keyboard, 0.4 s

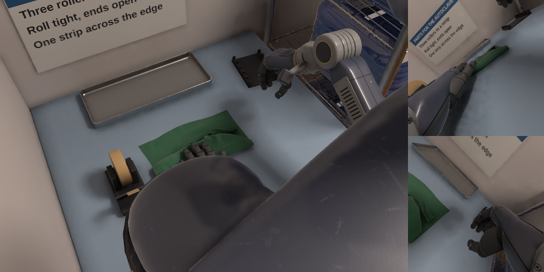R 144 704 705, -5 100 7, -61 -8 79, 24, tips 15 27 124, 24 66 125, 6 66 125, -10 40 66, -22 39 59. L -4 828 510, -19 90 39, 40 44 -81, 29, tips 55 -104 74, 27 -143 97, 4 -153 102, -18 -145 97, -40 -123 85. Base. Camera 1643, -3 78 62, 100 3 0

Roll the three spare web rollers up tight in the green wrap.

L> d16 f5 s35
